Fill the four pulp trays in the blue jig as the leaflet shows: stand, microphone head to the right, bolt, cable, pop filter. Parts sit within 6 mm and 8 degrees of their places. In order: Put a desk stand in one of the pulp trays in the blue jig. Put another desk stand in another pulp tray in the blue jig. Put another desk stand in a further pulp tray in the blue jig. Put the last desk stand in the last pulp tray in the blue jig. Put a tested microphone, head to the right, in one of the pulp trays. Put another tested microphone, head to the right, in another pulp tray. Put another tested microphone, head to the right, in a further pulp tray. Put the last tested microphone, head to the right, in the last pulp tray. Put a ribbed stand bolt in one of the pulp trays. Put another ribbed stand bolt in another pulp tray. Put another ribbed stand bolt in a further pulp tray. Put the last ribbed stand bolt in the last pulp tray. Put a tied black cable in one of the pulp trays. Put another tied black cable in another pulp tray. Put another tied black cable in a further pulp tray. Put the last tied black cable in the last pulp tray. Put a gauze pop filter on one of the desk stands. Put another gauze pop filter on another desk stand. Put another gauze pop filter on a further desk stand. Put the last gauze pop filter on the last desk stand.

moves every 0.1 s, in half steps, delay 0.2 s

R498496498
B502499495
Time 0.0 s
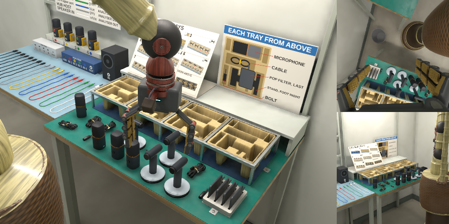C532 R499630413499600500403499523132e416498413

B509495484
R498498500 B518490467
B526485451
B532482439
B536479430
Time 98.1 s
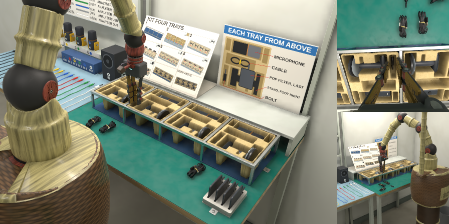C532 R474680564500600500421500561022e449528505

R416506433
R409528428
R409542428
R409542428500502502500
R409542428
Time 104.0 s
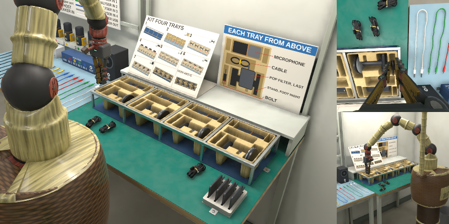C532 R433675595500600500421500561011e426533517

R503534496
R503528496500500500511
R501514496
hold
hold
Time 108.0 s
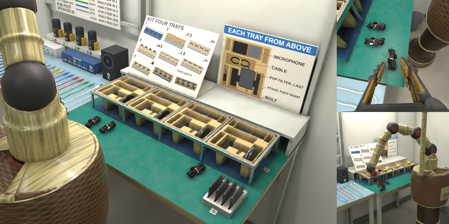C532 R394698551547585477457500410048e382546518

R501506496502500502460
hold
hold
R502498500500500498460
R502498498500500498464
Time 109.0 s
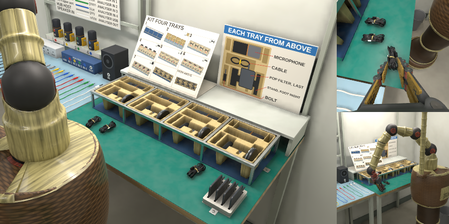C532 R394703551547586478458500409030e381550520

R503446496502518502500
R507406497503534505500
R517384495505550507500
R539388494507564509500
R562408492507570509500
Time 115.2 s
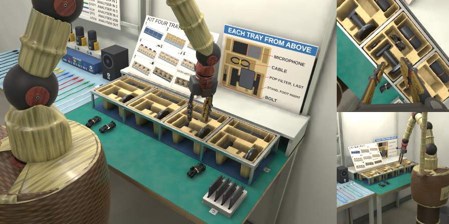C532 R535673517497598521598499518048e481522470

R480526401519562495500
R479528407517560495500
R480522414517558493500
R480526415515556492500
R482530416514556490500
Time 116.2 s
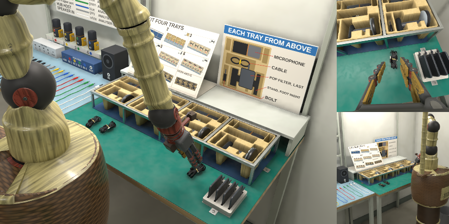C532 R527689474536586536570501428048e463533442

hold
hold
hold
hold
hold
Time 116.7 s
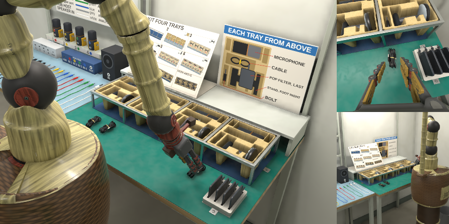C532 R527692473538586535568500427048e462536442

hold
R498494500
hold
R498496500
hold
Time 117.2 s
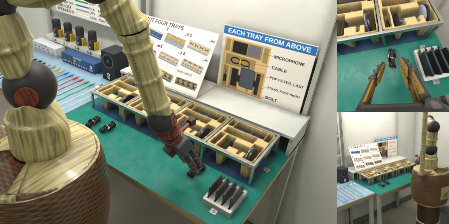C532 R528692474538586535568500427048e462536442

R500510502
R503524507500498500500
R503536509
R501538506500498500500
R499532504e519532505
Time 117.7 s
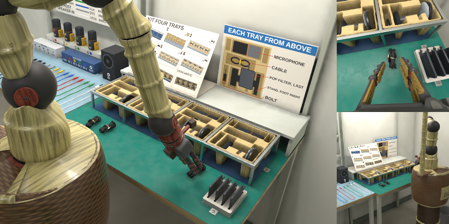C532 R528695474537586535569500427048e464538442

R496528499500500500460e521526506
R496516499500500498460e515516505
R496506499500500498460e508508501
Re504504501
hold
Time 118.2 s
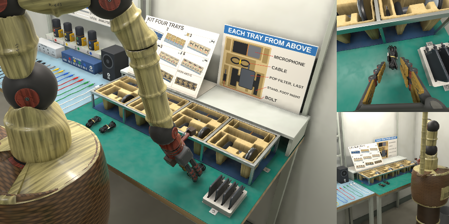C532 R528703475537586536570500428048e468545443

R498500500502500502460
R496500501502500502460
hold
hold
hold
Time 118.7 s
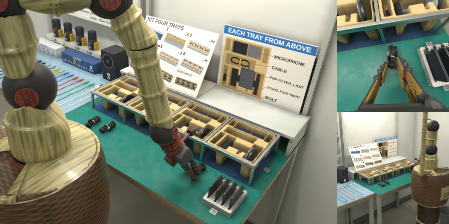C532 R529703475537586536569500428031e469545443

R496498499
R496480499500494500500
R496454499500486502500
R498414500498474502500
R498384502497462504500
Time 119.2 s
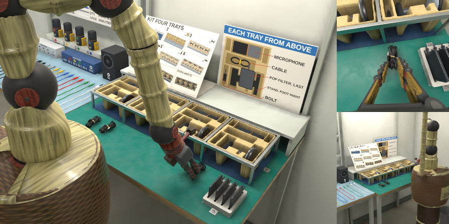C532 R528701475536586537571500430030e469544443

R496368510495450503500
R491370517495440503500
R483384528493432503500
R476400536493428505500
R468422545491426505500
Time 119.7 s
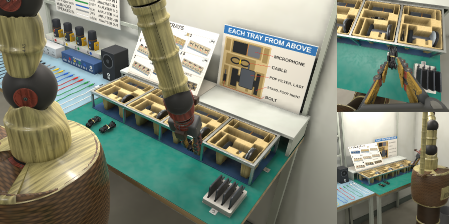C532 R527675477522587543590499457030e470519441

R465440553491426503500
R459458562492426501500
R458472568492426499500
R456488572492426497500
R455496576494426497500
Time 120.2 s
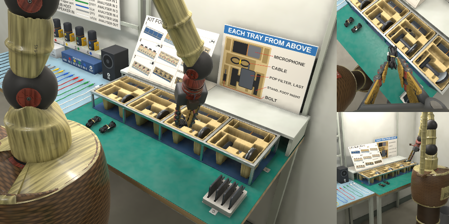C532 R519657490490591539597500525030e469507446

R453500577494428497500
R453500575495428495500
R453502575497428493500
R453502575497428493500
R453502575497428493500
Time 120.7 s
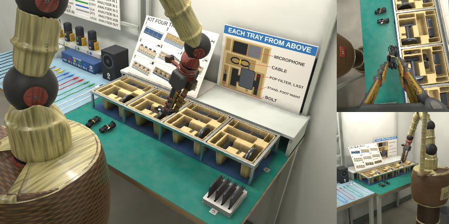C532 R508657509473594521562500578030e469510461

R455500576499428492500
R455502576501428492500
R455502574501428492500
R455502574501428492500
R457502574503430492500
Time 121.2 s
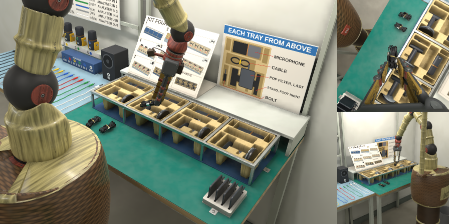C532 R497659529473596501502500600030e466513477

R457502574503430492500
R457502574505428493500
R457502574505428493500
R459502574507428495500
R459502574507428495500
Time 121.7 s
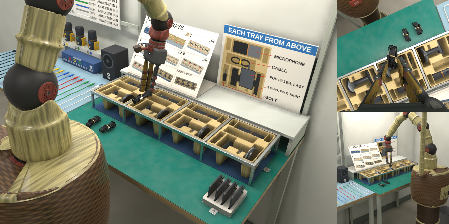C532 R486660548484598488442500581030e458518492

R459500574509428495500
R458502572509428495500
R458502572509428497500
R457502574509430497500
R459500576510430500500
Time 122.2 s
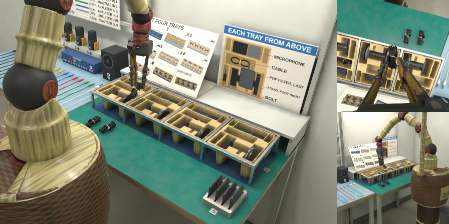C532 R475661568496599487405500530030e449522503

R459502574510428502500
R459502574510428502500
R457502574510428502500
R457500574510428504500
R458504572508428503500
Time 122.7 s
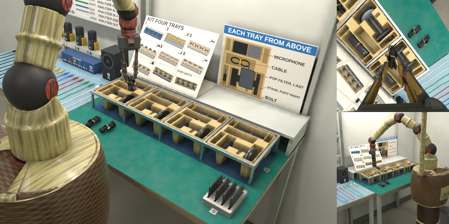C532 R465663588502600493405500468030e441528511

R460508570507430505500
R469520554506448503500
R483534530504472503500
R495532507504490503500
R500514498
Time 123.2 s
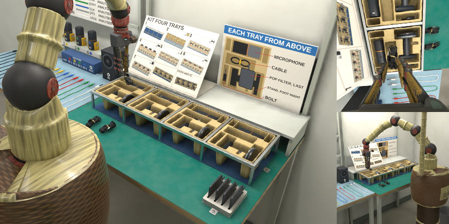C532 R456666604501600499435500424030e437536520

R501498494502500500500
R501494496
hold
R502514498500496500500
R503538496500492500500
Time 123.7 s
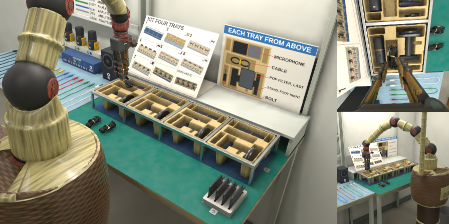C532 R455670605500600500438500421030e437538521

R503554494500492500500
R501552496500496500512
R501534496
hold
hold
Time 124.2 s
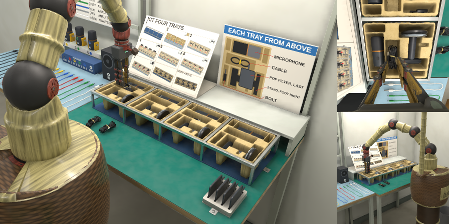C532 R455681605500600499442499419030e438544525

R501496496
hold
hold
R501480496500496498500
R499456496500490498506
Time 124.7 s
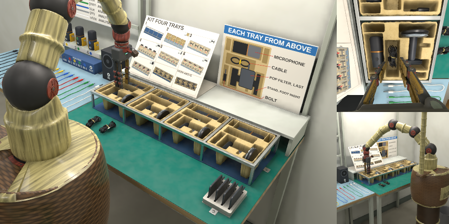C532 R455682605500600500442500419042e438545525

R491430482497476493500
R482422463494458487500
R467446442493444483500
R456486424493436481500
R452520413493432479500
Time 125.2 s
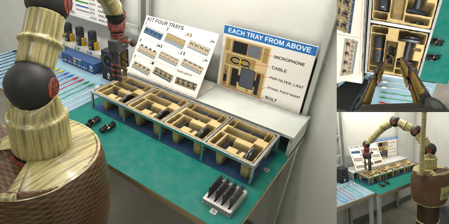C532 R453669601506600499461501408048e435537520

R451528415498432477500
R452528413500432478500
R450526411502432478500
R452526413506434479500
R451526415508434479500
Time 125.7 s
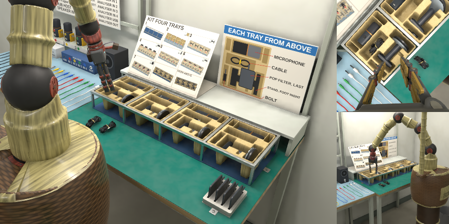C532 R441675580525597506520501402048e422526510

R452526421509438483500
R456522426509442485500
R461522431510446488500
R463524433512448490500
R463530433512450492500e493530434
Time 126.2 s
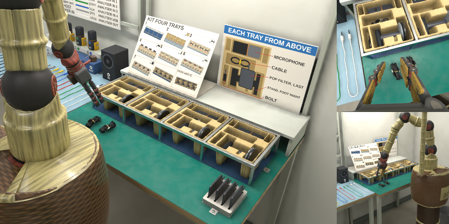C532 R429681560531590529568500427048e413525495

R469536444509458493500
R480546464505474497500
R492538487504488499500e498538498
Re498516510
hold
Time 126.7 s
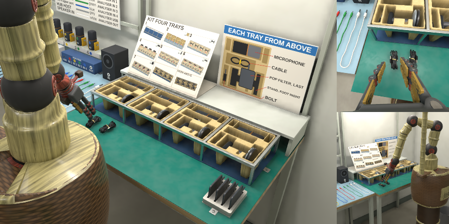C532 R422691548524586545588500453048e411534478

R501494496
hold
hold
R500498498
hold
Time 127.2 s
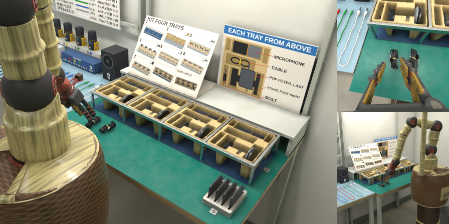C532 R422692548524585546589500454048e411535479

hold
R501496496
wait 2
R506520499500502500500
R510542500500506500500
R509554497
R504542501500502500460
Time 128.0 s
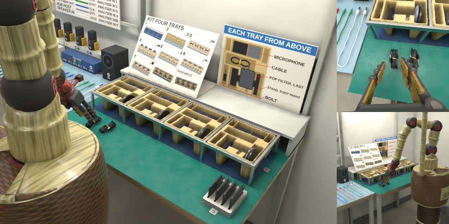C532 R422695548524586546588500453048e411537479

R501524496500500500460
R501506496502500500460
hold
hold
R498500498500500502460
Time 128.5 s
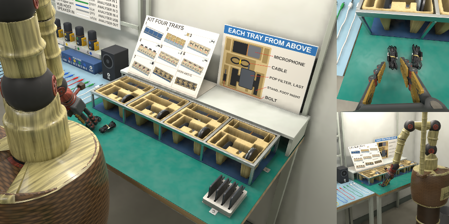C532 R423703548525585545588500452048e411545483

R498500498500500502462
hold
R498500498
hold
R498496498
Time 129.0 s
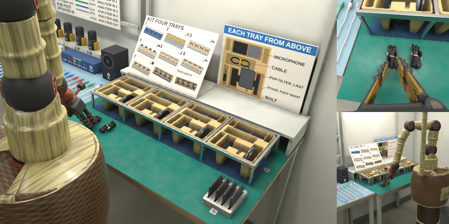C532 R423703548525585545588500452030e411545483

R498474498500504502500
R500444498498510502500
R508408501495520503500
R516388503491530505500
R535392510488540508500
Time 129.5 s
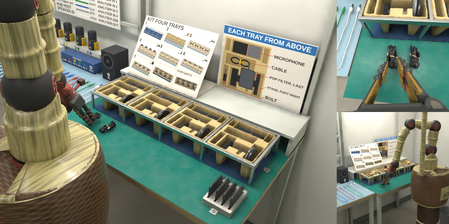C532 R423696548526586543585500448030e411540482

R556412517488548510500
R575432525488556512500
R592450530487562514500
R606466534489568516500
R615476538491572519500
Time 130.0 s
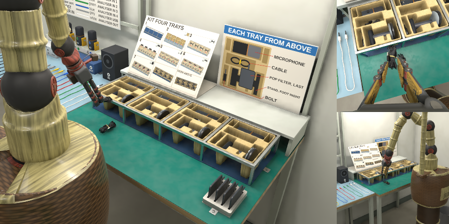C532 R436674552531592524559501419030e415516490

R619478538493572519500
R617478538497572520500
R617478538501572520500
R617478538505572521500
R617478540507572521500
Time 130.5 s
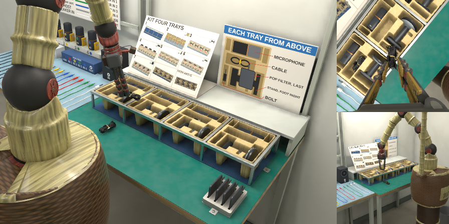C532 R464669562520598500500500400030e433515502

R615482540509570520500
R605490538511564516500
R571514522509544510500
R535530510505522505500
R508524501
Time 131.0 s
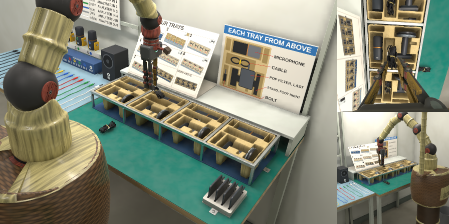C532 R490666572503600498447500415030e454523505

R502506500502502498500
hold
R501496494
R501502496
R500524498
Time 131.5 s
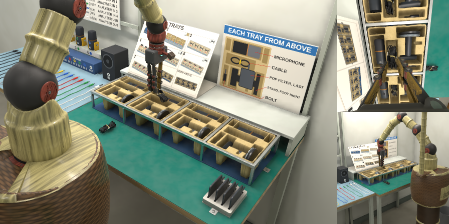C532 R495670574501600500438501421030e458527507

R500546500500502500500
R500556500
R498548498500502500512
R499526496
hold
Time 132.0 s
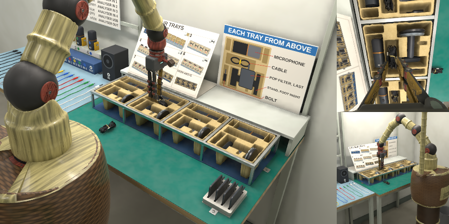C532 R495680574500600500438500422030e460532510

hold
hold
hold
R500492498500498500500
R500472498500494500500
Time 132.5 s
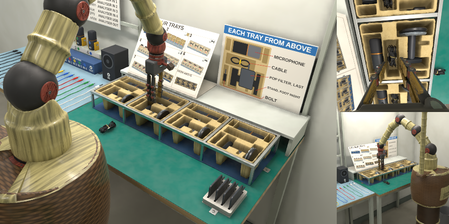C532 R495682574500600500437500422042e461534512

R497450495498488498506
R482428485495474491500
R463428469492458487500
R438458457491444482500
R423498449491438480500
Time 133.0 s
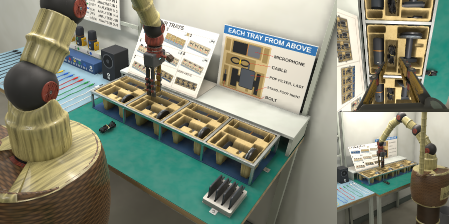C532 R493672573504600498448501414042e458528508

R416524443493436479500
R418528444496436477500
R419528442498436477500
R418528444501438480500
R421526448503442482500
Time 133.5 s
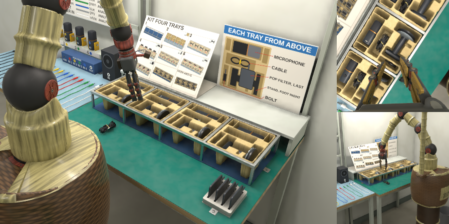C532 R474673560524597501501500400048e442519503

R425524451505446483500
R431522452507448485500
R433522452509448485500
R435524453508450487500
R433530452510448488500
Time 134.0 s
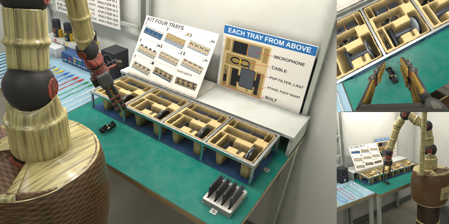C532 R456680549535592517544500410048e427519495

R433536454510448488500e470540450
R449542465510462491500
R473544481505480497500
R495530495
R501512496500498502500
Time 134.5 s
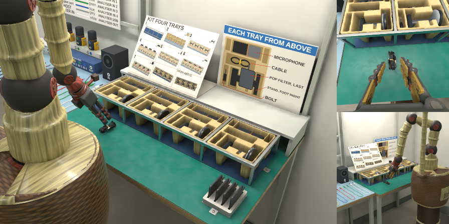C532 R440689538533585540578499437048e418529480

hold
hold
hold
R500496498
R502504500
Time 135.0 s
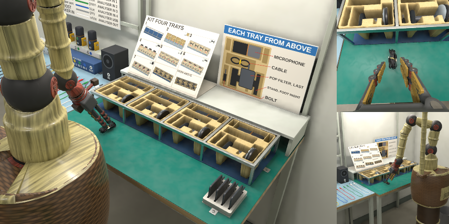C532 R439692538532586541579500439048e418533480

R506526503
R507544505500498500500
R506550503
R502536500502500500460
R501518496502500500460
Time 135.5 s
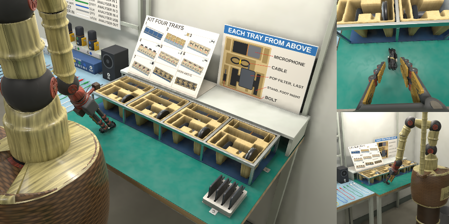C532 R440699539531586541580500439048e418537483

R500502498500500500460
hold
R500498498500500500460
R500498498502500500462
hold
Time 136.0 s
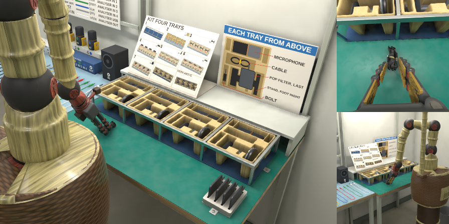C532 R440703539532586541579499439038e419542485

hold
hold
hold
R500490498500504502500
R500468498498514502500
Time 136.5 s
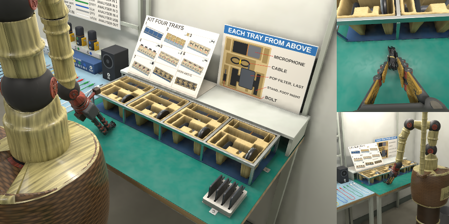C532 R440703539532585541579500439030e419542485

R502438498498528502500
R507410497497546504500
R511398494495560505500
R524402492495570507500
R537420488495574507500
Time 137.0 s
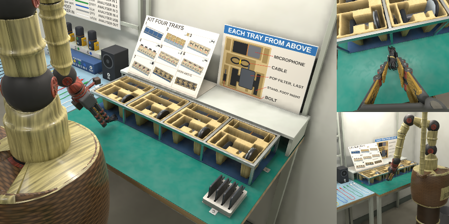C532 R441689539538587532563501422030e417532485

R551442484495574507500
R564460480497574508500
R575476478499574508500
R581486477499574508500
R585490476501574508500
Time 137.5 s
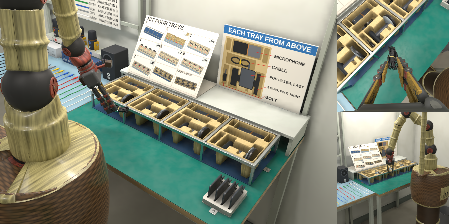C532 R451674536543590505511501401030e420515491

R585490478503572507500
R585490478503572505500
R583490475503572505500
R583490477505572505500
R583490479507572505500
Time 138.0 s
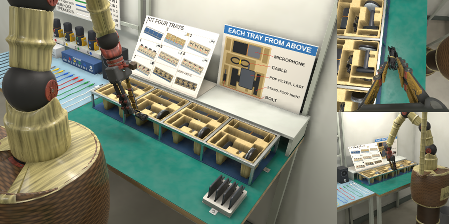C532 R472672531531593482449500414030e436516495

R583490477507572505500
R583490477508570503500
R583490477506570501500
R583492477506570499500
R583490479508572499500
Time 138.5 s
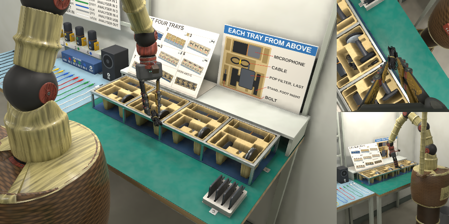C532 R495670526509596473405500468030e454518492

R583490479510572500500
R583490479509572497500
R583492479509570497500
R583490479509570495500
R583490479507572495500
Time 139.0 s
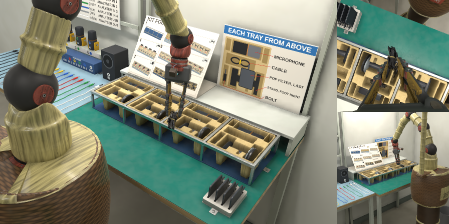C532 R516669521493598479405500531030e470522487

R583490479507572493500
R582492481507572493500
R582490481505572493500
R583490479503572492500
R582490481504570490500
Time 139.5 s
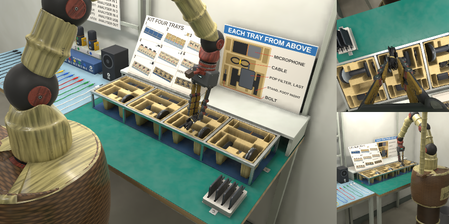C532 R537667516488599492442500581030e482525479

R580492481504570490500
R580490481502572490500
R581490479502572490500
R582488481500572490500
R580490481499570492500
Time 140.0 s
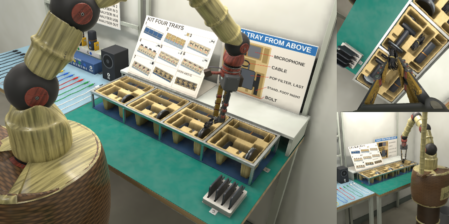C532 R559666512492600500502500600030e491529473

R580494481497570491500
R570504483497562491500
R546522490497542493500
R519532495499520496500
R502524500
